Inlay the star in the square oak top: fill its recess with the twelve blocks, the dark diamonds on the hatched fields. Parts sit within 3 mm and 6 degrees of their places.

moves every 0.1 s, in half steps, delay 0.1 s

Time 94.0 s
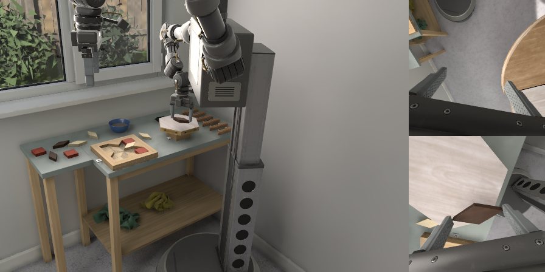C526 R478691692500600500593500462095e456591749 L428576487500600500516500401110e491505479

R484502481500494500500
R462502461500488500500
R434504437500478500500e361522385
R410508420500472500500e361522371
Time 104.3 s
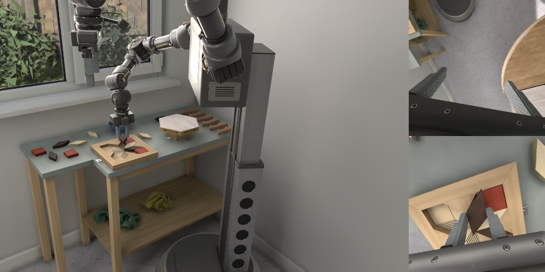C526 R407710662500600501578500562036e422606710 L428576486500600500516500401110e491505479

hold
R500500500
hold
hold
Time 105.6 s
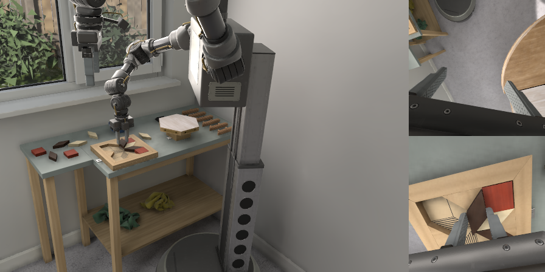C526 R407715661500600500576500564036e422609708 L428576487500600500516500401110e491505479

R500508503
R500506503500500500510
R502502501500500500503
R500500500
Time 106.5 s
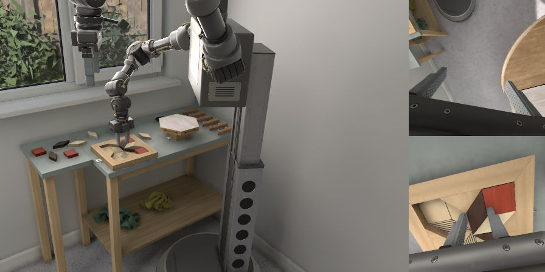C526 R407716662500600500576500564039e422610708 L428576487500600500516500401110e491505479

R518472527500504500500
R535466554500506500500
R551474577498508499500e543468581
R563482598498508499500e558468592
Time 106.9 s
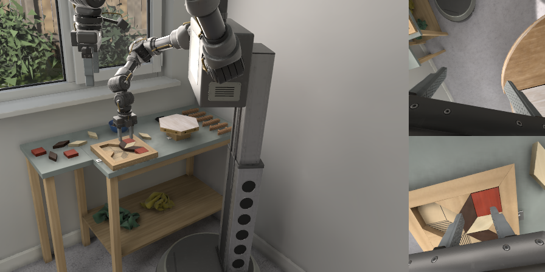C526 R413711671500600500579500562051e427605719 L428576486500600500516500401110e491505479

R567490603500508500500
R568500604500506500500
R566512600500506500500
R551532580500506500500
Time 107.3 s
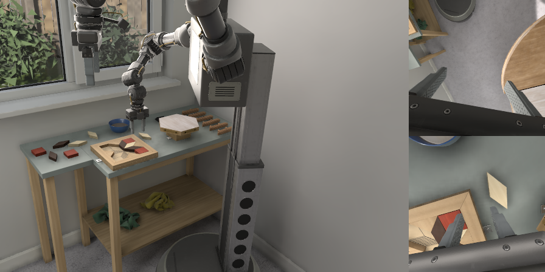C526 R427711693500600500582500557051e441601736 L428576487500600500516500401110e491505479

R534548553500506500500
R516552526500506500500
R506542509500506500500
R500524500
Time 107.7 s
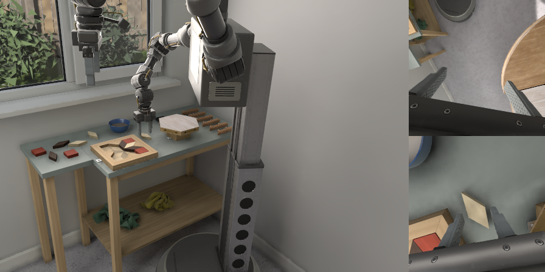C526 R430719698500600500584500554051e446604738 L428576487500600500516500401110e491505479

hold
hold
hold
R500500500500500500460
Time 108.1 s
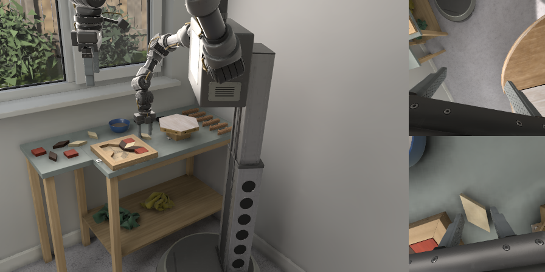C526 R430720698500600500584500554051e446605738 L428576487500600500516500401110e491505479

R498500499500500500460
R498500499500500500460
R500500500500500500464
hold
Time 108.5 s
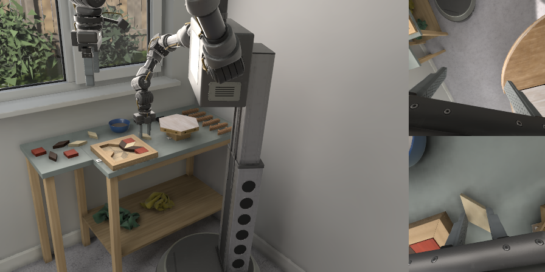C526 R430720698500600500584500554036e446605738 L428576487500600500516500401110e491505479

hold
R500488500
R500468500
R492448487
R479436468500498500500e476466496
R461440444501494498500e454480472
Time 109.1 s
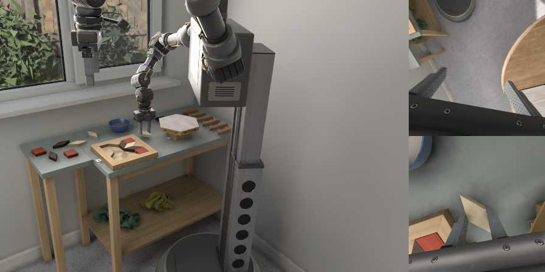C526 R429714697500600500584500554036e445601739 L428576487500600500516500401110e491505479

R443456421501492498500e434494448
R433476407501494498500e425508430
R427488402500494500500e423512419
R430496402500494500500e427514412
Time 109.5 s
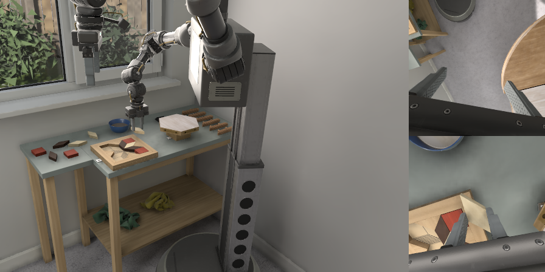C526 R418706681500600500582500557036e432601727 L428576487500600500516500401110e491505479

R431504403500492500500
R435510408500492500500
R441516417499494502500
R454522436499494502500
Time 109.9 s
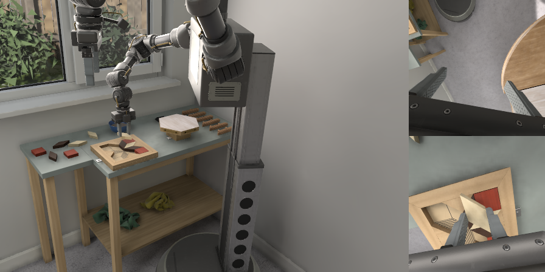C526 R405707663501600500579499561036e420604709 L428576487500600500516500401110e491505479

R472526460500494500500
R487522481
hold
hold
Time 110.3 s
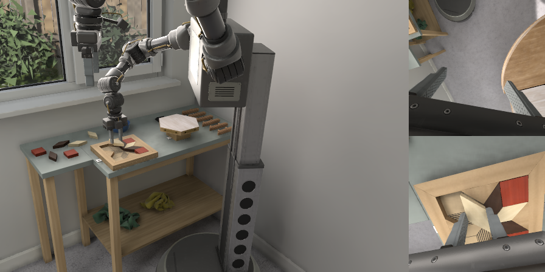C526 R400711655501600500577499564036e418607702 L428576487500600500516500401110e491505479

hold
hold
hold
R497504500
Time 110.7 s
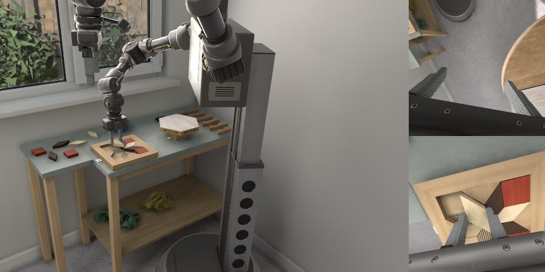C526 R400711655500600500577500564036e418607702 L428576487500600500516500401110e491505479

R499508502
R499510502500498500500
R500510500
R500510500
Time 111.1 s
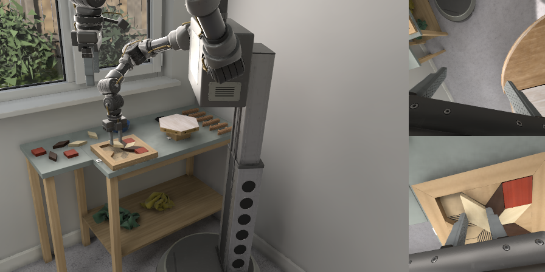C526 R400713655500600500576500564036e418608702 L428576487500600500516500401110e491505479

R502510501
R502510501
R500510500
R500508500
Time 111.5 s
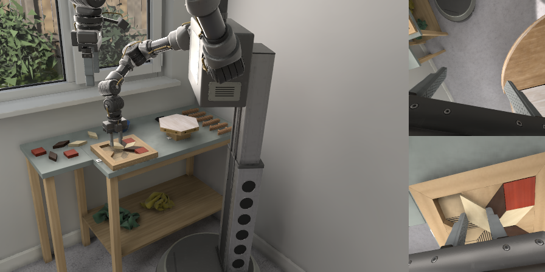C526 R400715656501600500576500564036e419609701 L428576487500600500516500401110e491505479

R500506500500500500510
R500504500500500500503
hold
hold
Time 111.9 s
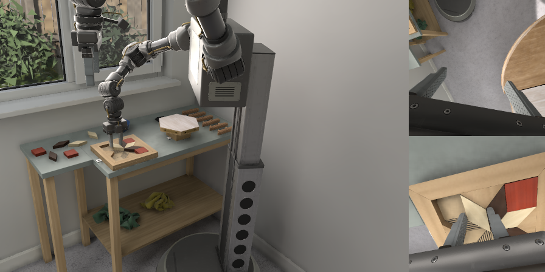C526 R400716656501600500577500564039e419610701 L428576487500600500516500401110e491505479

hold
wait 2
R502480504500494500500
R508460513500486500531
R517448531499480502500
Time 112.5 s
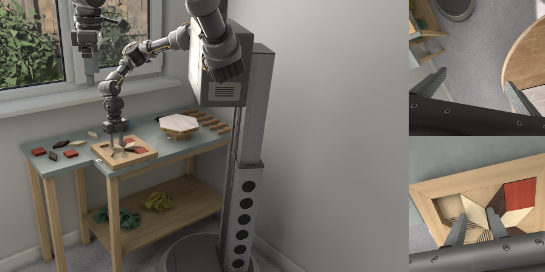C526 R401711657500600500573500569039e419608703 L428576487500600500516500401110e491505479

R529454550500478500500
R529470550500480500500
R522486538500484500500e512476535
R512496521500490500500e506488516
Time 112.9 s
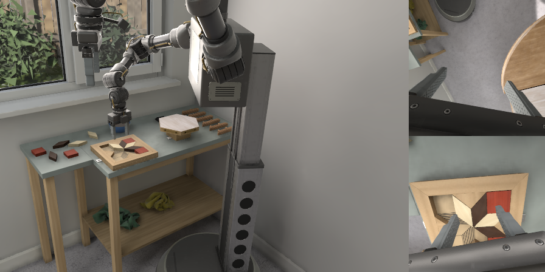C526 R406706665500600500564500577070e422602713 L428576487500600500516500401110e491505479

hold
hold
hold
hold
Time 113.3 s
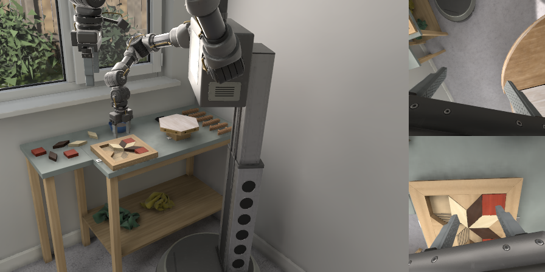C526 R406706666500600500563500578070e422601713 L428576486500600500516500401110e491505479

B500500503
B501500510
B503500521
R500500497 B505500533
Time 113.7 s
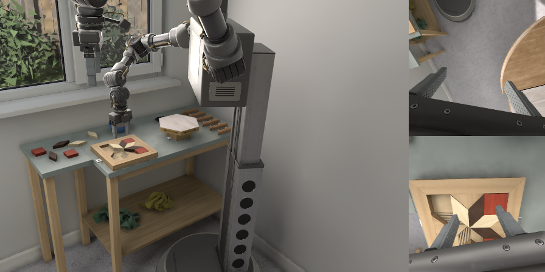C526 R403706661500600500560500580070e418601710 L432576483500600500520500402110e494505478

L502502494 B506500544
B508500554
R500498497 B509500562
B510501569
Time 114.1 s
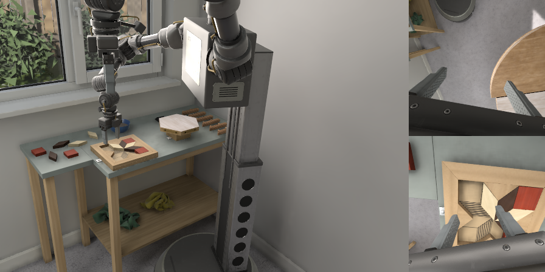C526 R393706643500600500548500588070e401601692 L447576470500600500533500406110e510505473

R500500497 L501500498 B510501575
R501500498500498500500 B511501579
L504500498 B511501580
B511501582
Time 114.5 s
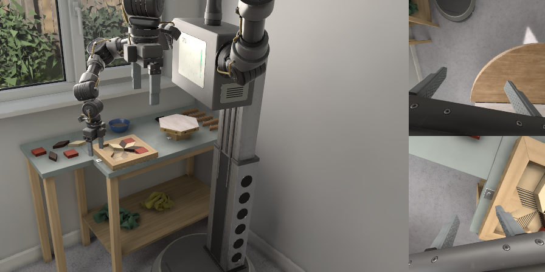C526 R384706610500600500527500596070e380601661 L475576454500600500553500415110e536505472

B511501581
B511501578
B511501574
B510501569
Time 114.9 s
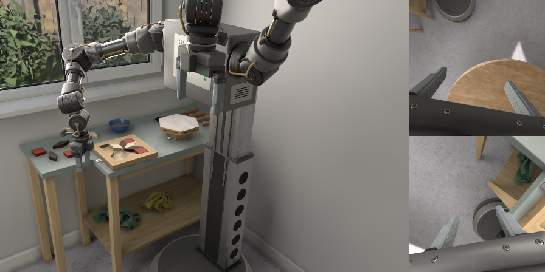C526 R382706572500600500501500600070e367601624 L510576445500600500573500432110e562505476

B508501560
L499500502 B507501553
B506500543
L498498503 B505500532
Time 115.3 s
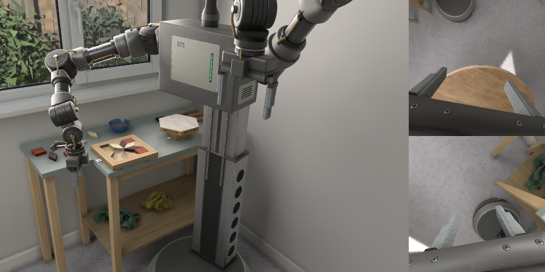C526 R386706553500600500488500599070e363601598 L529576443500600500581500442110e579505483

R498500503 L496498502 B503500521
R498500503500502500500 L494498501 B501500510
R497500505
hold
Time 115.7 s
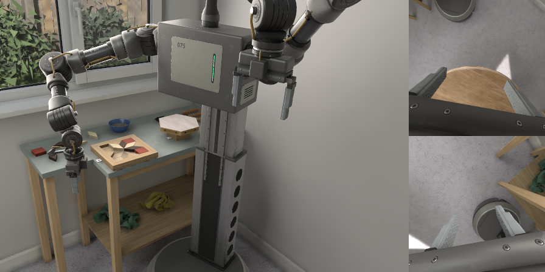C526 R387706547500600500485500599070e362601591 L534576443500600500584500445110e582505485

hold
L500500500
R501500498
hold
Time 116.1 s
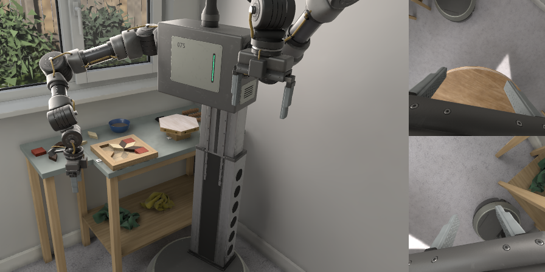C526 R387706548500600500485500599070e362601592 L534576443500600500584500445110e582505485

hold
hold
R490492518500512500479
R479486534500524500500
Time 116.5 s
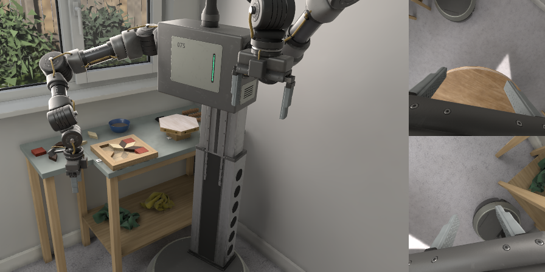C526 R386706548500600500487500599070e362601592 L534576443500600500584500445110e582505485

R461486558500534500500
R449490576500538500500
R438494591500542500500
R437494593500542500500
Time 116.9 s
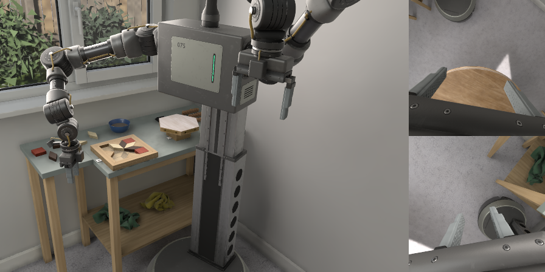C526 R375703564500600500515500599049e358598608 L534576443500600500584500445110e582505485

R438496596500544500500
R439498594500542500500
R439502594500542500500e501474586
R437504593500542500500
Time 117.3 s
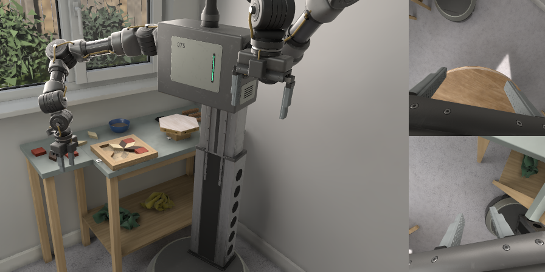C526 R363703582500600500543500590049e357594626 L534576443500600500584500445110e582505485

R437504593500542500500
R436506594500542500500
R439508594500542500500
R439510594500544500500
